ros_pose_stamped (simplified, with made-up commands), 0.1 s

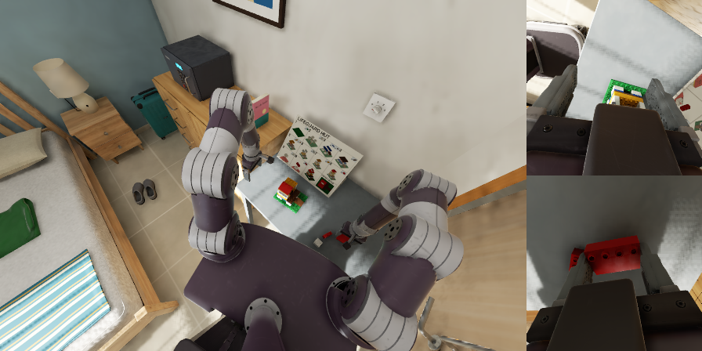R 357 -243 52, -1 0 -100, -15 -99 0, 63. L 421 286 205, 1 1 -100, 100 -9 1, 94. Base. Camera 5 30 936, 48 23 -85, 43 -90 0
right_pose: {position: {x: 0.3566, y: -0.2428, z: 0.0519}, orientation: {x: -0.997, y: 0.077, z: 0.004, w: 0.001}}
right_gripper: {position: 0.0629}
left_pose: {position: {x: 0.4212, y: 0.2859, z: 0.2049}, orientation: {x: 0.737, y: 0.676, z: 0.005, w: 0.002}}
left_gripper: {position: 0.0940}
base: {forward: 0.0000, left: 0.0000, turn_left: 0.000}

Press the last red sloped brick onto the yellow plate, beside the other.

right_pose: {position: {x: 0.3716, y: -0.2236, z: 0.0712}, orientation: {x: -0.991, y: -0.132, z: 0.004, w: 0.000}}
right_gripper: {position: 0.0527}
left_pose: {position: {x: 0.4214, y: 0.2862, z: 0.2047}, orientation: {x: 0.737, y: 0.676, z: 0.005, w: 0.002}}
base: {forward: 0.0002, left: 0.0002, turn_left: 0.000}
